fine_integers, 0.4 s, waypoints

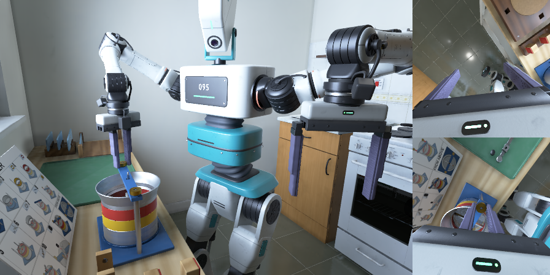R 389 -139 201, 0 -1 -100, -100 -4 0, 29. L 270 470 274, 0 0 -100, 64 -77 0, 128. Base. Camera 750 609 484, -69 -68 -24, -70 71 1
38903,-13947,20053,22574,-21749,15,2909,27014,47021,27380,29495,10756,60,12800,0,0,0

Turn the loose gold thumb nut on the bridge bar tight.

38984,-13944,20062,22602,-21724,16,4405,27027,47020,27364,29495,10754,54,12800,3,-3,-1
